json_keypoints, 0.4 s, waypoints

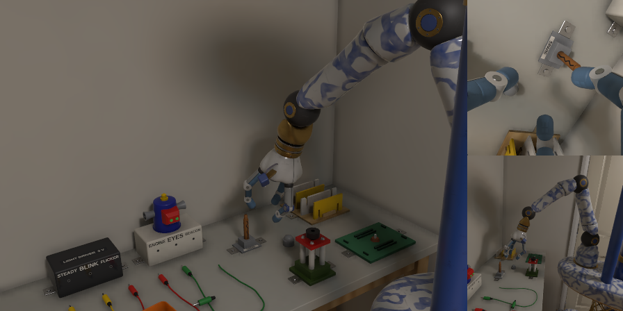R 433 303 121, 21 25 -95, 90 34 29, 56, tips 0 -36 147, 31 18 146, -31 18 146. Camera -577 492 639, 93 -11 -36, -13 -99 -4
{"arm": {"points": [407.4, 273.2, 234.3, 398.8, 290.1, 110.0, 466.6, 315.6, 131.7], "thumb": [0.0, -35.9, 146.5], "index": [31.0, 17.8, 146.4], "middle": [-31.0, 17.8, 146.4]}}

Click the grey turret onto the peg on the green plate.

{"arm": {"points": [441.2, 247.7, 184.0, 431.1, 248.0, 58.5, 499.0, 278.1, 76.3], "thumb": [0.0, -36.2, 146.5], "index": [31.0, 17.6, 146.9], "middle": [-31.0, 17.6, 146.9]}}
